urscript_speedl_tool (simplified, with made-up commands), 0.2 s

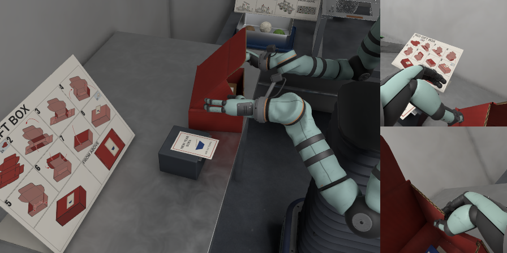R 116 652 1063, -94 19 -29, -30 0 95, 0, tips 15 34 103, 18 45 105, 3 46 107. L 69 592 770, -49 36 79, 87 14 48, 61, tips 13 0 104, 18 -74 105, 4 -74 106. Base. Camera 1556, -1 67 75, 100 1 0

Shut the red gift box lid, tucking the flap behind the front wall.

right: speedl(in_tool([0.000, 0.000, 0.000, 0.00, 0.00, 0.00]), a=5)
right: rq_move(255)
right: set_thumb([0.000, 0.000, 0.000])
right: set_index([0.000, 0.000, 0.000])
right: set_middle([0.000, 0.000, 0.000])
left: speedl(in_tool([0.120, -0.043, -0.066, -0.25, -0.45, 0.47]), a=5)
left: rq_move(73)
left: set_thumb([0.000, -0.006, 0.000])
left: set_index([0.000, 0.000, 0.000])
left: set_middle([0.000, 0.000, 0.000])
set_base([0.000, 0.000, 0.00])
